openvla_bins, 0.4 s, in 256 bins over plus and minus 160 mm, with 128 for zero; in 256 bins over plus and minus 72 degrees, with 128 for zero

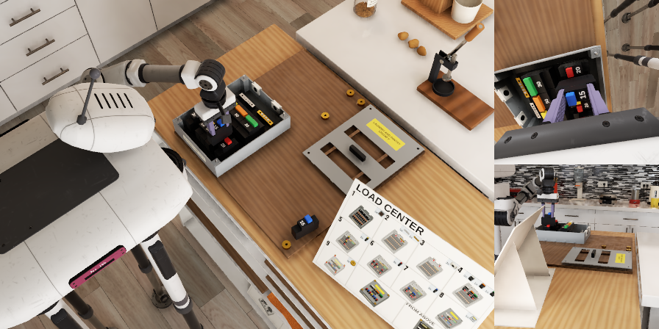R -83 -112 1656, 6 54 84, -79 54 -29, 39. Base. Camera 1476, -6 -54 -84

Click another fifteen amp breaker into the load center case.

129 134 138 128 128 128 0 128 128 128
